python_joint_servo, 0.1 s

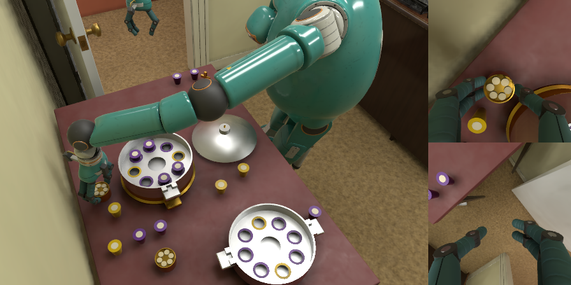R joints 97 37 -89 60 103 -79 45, 581 -123 942, 0 2 -100, 100 -6 0, 42, tips 0 -31 145, 12 29 147, -12 29 147. L joints 70 60 -75 40 -80 70 -114, 561 515 835, 8 -2 -100, -28 -96 0, 45, tips 0 32 146, 12 -31 147, -12 -31 147. Torso joints 487. Base. Camera 175 1037 1680, 8 -65 -75, -99 -12 0
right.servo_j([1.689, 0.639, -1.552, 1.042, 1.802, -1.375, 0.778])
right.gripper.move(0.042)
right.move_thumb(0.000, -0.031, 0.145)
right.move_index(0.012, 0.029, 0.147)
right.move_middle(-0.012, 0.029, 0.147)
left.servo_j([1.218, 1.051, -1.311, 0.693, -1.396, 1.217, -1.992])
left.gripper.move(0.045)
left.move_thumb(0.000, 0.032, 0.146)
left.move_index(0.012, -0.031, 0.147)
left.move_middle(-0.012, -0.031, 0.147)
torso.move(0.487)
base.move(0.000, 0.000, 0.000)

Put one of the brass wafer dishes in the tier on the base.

right.move_thumb(0.000, -0.030, 0.145)
left.servo_j([1.217, 1.051, -1.311, 0.694, -1.396, 1.216, -1.991])
left.gripper.move(0.030)
left.move_thumb(0.000, 0.027, 0.145)
left.move_index(0.012, -0.027, 0.146)
left.move_middle(-0.012, -0.027, 0.146)
